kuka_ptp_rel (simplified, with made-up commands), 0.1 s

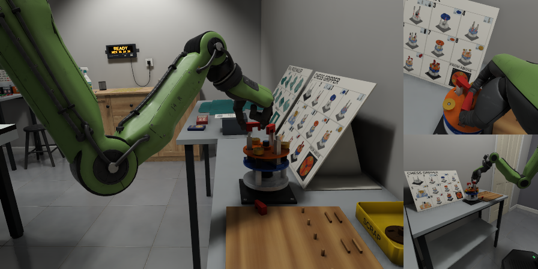R joints 13 10 119 -91 49, 542 -209 180, 25 29 -92, 76 -65 0, 17, tips 15 24 124, 15 68 125, 7 44 63, -10 42 56. Torso joints 765. Base. Camera 53 -676 352, 56 78 -27, 80 -59 -5

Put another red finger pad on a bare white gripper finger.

PTP_REL {A1 -0.12, A2 -0.01, A3 -0.15, A4 0.16, A5 0.22}
GRIP(2.2)
SET_thumb({thumb_x 1.0, thumb_y 0.4, thumb_z 0.0})
SET_middle({middle_x 0.0, middle_y 1.0, middle_z -0.9})
SET_ring({ring_x 0.0, ring_y 1.4, ring_z -1.2})
